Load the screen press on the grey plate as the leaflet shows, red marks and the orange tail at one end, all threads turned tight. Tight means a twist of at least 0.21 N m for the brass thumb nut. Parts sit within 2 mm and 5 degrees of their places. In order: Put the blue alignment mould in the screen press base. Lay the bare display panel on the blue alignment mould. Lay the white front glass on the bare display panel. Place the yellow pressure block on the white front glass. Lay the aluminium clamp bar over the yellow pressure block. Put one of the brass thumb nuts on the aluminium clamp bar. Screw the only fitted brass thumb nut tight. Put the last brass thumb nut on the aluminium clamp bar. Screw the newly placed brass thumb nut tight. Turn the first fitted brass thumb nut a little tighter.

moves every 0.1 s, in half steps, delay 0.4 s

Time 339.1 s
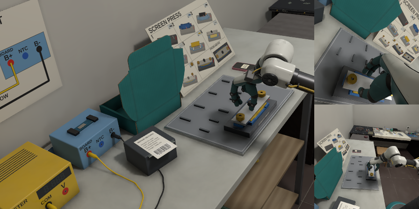C532 R550667506501600500430500571035t514522625i524571626m507572626r490541566l479539560e629639443

R542496555499420502500
R551496572499428502500
R557498581499436502500
R555498577500446500500
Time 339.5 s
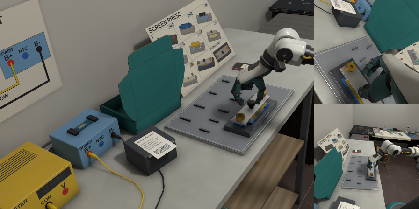C532 R555667512502600500401502510035t514522625i524571626m507572626r490541566l479539560e644623466

R544502562500458500500
R531502540500470500500
R515502516
hold
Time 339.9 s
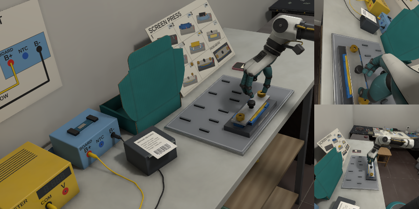C532 R565668526501600500405501470035t514522625i524571626m507572626r490541566l479539560e641614475

hold
hold
R500502497
R498508496
